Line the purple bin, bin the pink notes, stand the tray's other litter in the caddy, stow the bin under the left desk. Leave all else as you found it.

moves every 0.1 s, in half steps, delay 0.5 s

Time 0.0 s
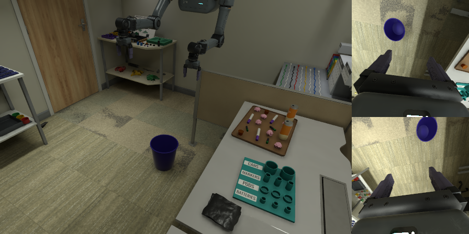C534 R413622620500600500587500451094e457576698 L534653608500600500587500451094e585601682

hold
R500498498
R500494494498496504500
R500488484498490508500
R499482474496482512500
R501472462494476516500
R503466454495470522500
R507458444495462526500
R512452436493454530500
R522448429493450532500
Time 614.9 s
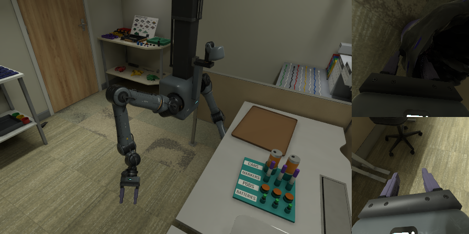C534 R449741409498564424400500503060e435621474 L629835535531595498595469493056e595738612

L484434500
L478432503
L460442507500500498500
L428462514498502496500
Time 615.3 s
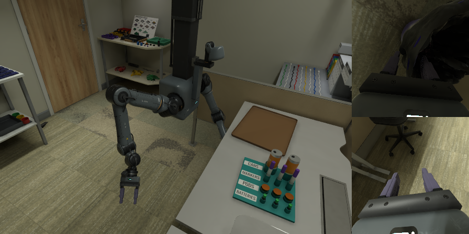C534 R449741409498564424400500503060e435621474 L627830535531595498595469493056e596738616

L402480518498502496500
L393492523498502496500
L393500523498502496500
L394500521498502496500
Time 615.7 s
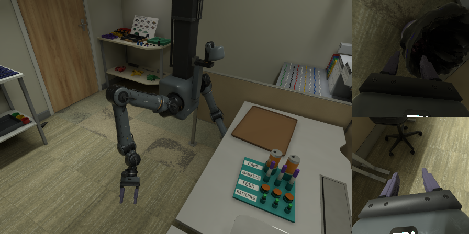C534 R449741409498564424400500503060e435621474 L623815535532595498595468493056e593741622

L394498519498502494500
L394498519496504494500
L392500521
L393500523498502496500
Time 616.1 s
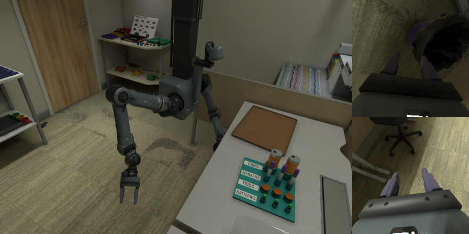C534 R449741409498564424400500503060e435621474 L602811539535594495593465492056e591741630

L390500521498502496500
L394500519498504496500
L418500516498504498500
L462500507
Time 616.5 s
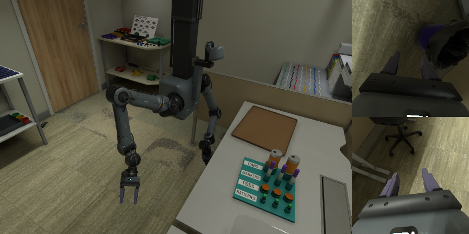C534 R449741409498564424400500503060e435621474 L579811544539592492592461491056e594740627

L494500502500500500500
L504500502
hold
hold
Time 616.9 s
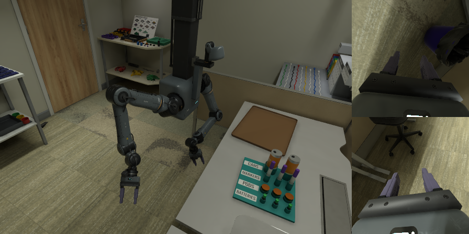C534 R449741409498564424400500503060e435621474 L556810549541591489590458490056e593740618

hold
hold
hold
hold
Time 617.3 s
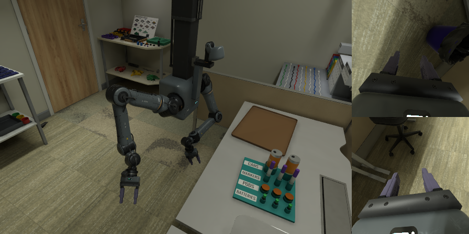C534 R449741409498564424400500503060e435621474 L554810549542590489590457490056e593740618

hold
hold
hold
hold
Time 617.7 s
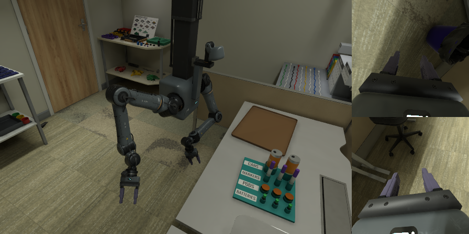C534 R449741409498564424400500503060e435621474 L553810549541590489590458490056e593740618

hold
hold
hold
hold
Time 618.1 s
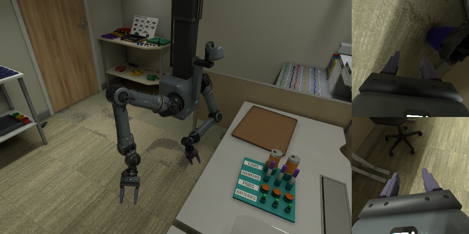C534 R449741409498564424400500503060e435621474 L553810549541590489590458490056e593740618

hold
hold
hold
hold
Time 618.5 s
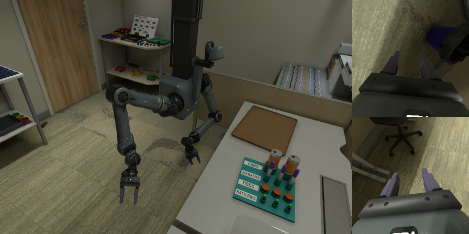C534 R449741409498564424400500503060e435621474 L554810549541590489590458490056e593740618

done
